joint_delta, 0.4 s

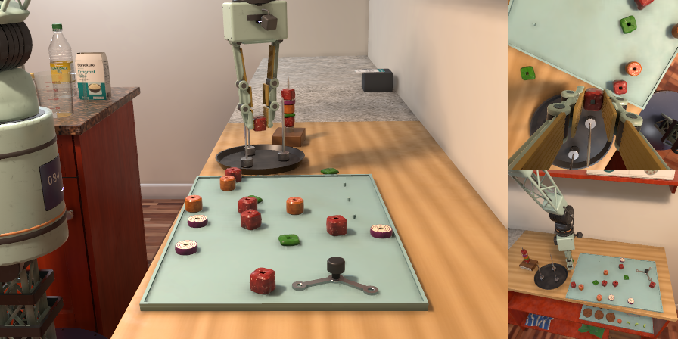R joints 12 29 118 -1 33 60, 670 -137 1028, 1 -1 -100, -95 -32 -1, 29. Torso joints 159. Base. Camera 744 -1412 1308, -7 95 -30, 100 6 -3

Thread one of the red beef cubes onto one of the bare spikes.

R445448497509564627498 B500500500
